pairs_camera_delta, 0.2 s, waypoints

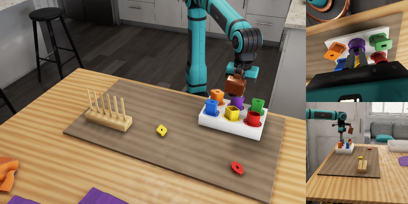R 336 -33 1139, 3 81 59, 90 23 -37, 13. Camera 1652, -4 -81 -59

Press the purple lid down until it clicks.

position x=+0 y=+12 z=+10
